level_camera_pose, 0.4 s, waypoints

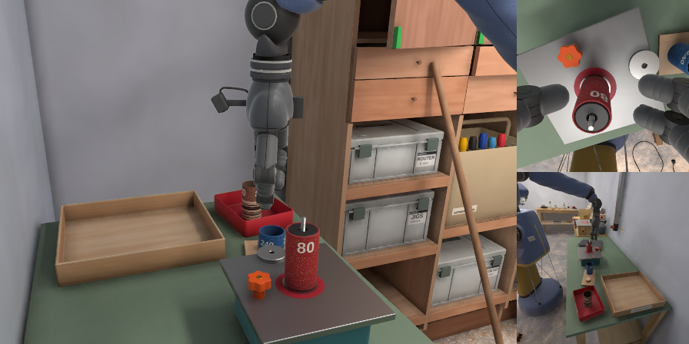R 20 272 667, 0 100 0, 8 0 100, 58, tips 0 -41 166, 15 39 167, -15 39 167. Camera 1338, 1 34 94, 100 -2 0
R505568417500600500508500600058t500500500i500500500m500500500

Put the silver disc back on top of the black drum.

R506568425500600500550500587057t500501499
